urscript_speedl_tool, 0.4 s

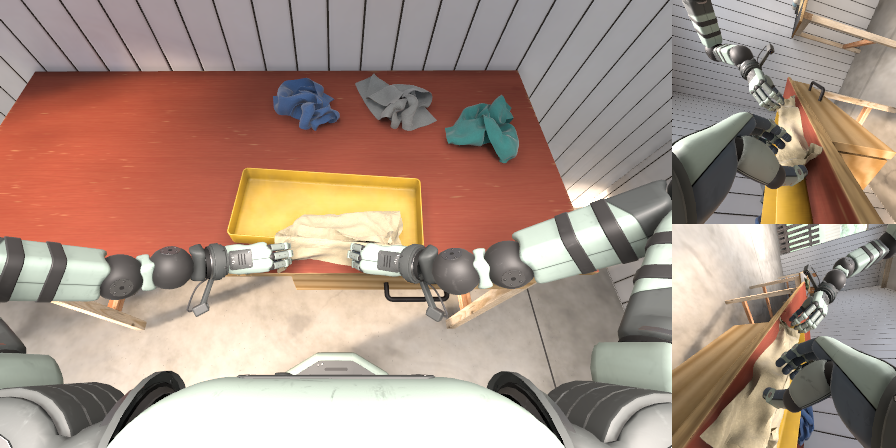R 67 613 244, -11 86 50, -99 -13 1, 31, tips 11 17 104, 18 61 106, 3 60 105, -11 61 102. L -122 625 248, 34 83 44, -93 36 5, 36, tips 13 -15 104, 18 -64 106, 3 -63 105, -10 -64 102. Base. Head 0 62. Camera 1514, 0 88 47, 100 0 0

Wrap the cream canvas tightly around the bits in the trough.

speedl(in_tool([-0.007, 0.049, 0.012, 0.08, -0.03, 0.13]), a=5) # right
rq_move(161) # right
set_thumb([0.003, 0.003, 0.002]) # right
set_index([-0.003, 0.000, 0.000]) # right
set_middle([0.000, 0.000, 0.000]) # right
set_ring([0.000, 0.000, 0.000]) # right
speedl(in_tool([-0.017, 0.023, 0.007, 0.21, -0.21, -0.10]), a=5) # left
rq_move(140) # left
set_thumb([0.000, 0.000, 0.000]) # left
set_index([0.000, 0.000, 0.000]) # left
set_middle([0.000, 0.000, 0.000]) # left
set_ring([0.000, 0.000, 0.000]) # left
set_base([0.000, 0.000, 0.000])
set_head([0.00, 0.00])
